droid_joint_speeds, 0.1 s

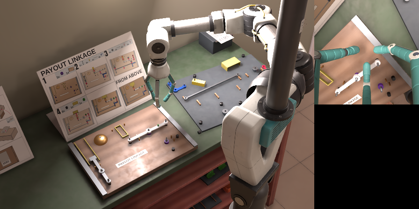R joints 74 48 -83 91 -102 84 41, 538 -201 103, 2 0 -100, -100 -3 -2, 31, tips 0 -22 200, 19 11 199, -19 11 199. Torso joints 469. Base. Camera -371 800 1395, 49 -53 -70, -76 -65 -4

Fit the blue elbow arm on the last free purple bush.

[0.11, 0.21, -0.12, -0.55, 0.21, -0.10, -1.97, 0.82, 0.000, 0.000, 0.000, 0.000, 0.000, 0.000, 0.000, 0.000, 0.000, -0.001, 0.000, 0.000, 0.00]
